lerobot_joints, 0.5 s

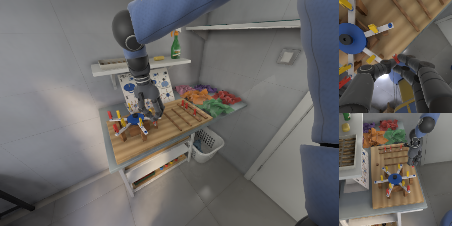R joints 139 16 -117 120 -65 35 -54, 592 -14 182, 3 -13 -99, -47 -88 10, 0, tips 0 -9 175, 15 14 179, -15 3 175. Torso joints 483. Base. Head -10 35. Camera 142 -18 516, 81 -14 -58, -17 -99 0
{"j1.pos": 139.4, "j2.pos": 15.9, "j3.pos": -117.1, "j4.pos": 119.7, "j5.pos": -65.1, "j6.pos": 35.0, "j7.pos": -54.5, "grip.pos": 0, "thumb_x.pos": 0.0, "thumb_y.pos": -8.7, "thumb_z.pos": 175.3, "index_x.pos": 15.2, "index_y.pos": 13.6, "index_z.pos": 178.9, "middle_x.pos": -15.2, "middle_y.pos": 2.8, "middle_z.pos": 174.9, "t1.pos": 483.3, "forward.pos": 0.0, "left.pos": 0.0, "turn_left.pos": 0.0, "pan.pos": -9.8, "tilt.pos": 34.9}

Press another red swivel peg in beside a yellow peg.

{"j1.pos": 138.6, "j2.pos": 11.5, "j3.pos": -114.5, "j4.pos": 119.2, "j5.pos": -63.9, "j6.pos": 35.1, "j7.pos": -60.0, "grip.pos": 0, "thumb_x.pos": 0.0, "thumb_y.pos": 7.1, "thumb_z.pos": 167.4, "index_x.pos": 15.2, "index_y.pos": -6.9, "index_z.pos": 170.0, "middle_x.pos": -15.2, "middle_y.pos": -3.5, "middle_z.pos": 171.8, "t1.pos": 483.2, "forward.pos": 0.0, "left.pos": 0.0, "turn_left.pos": 0.0, "pan.pos": -9.7, "tilt.pos": 35.0}
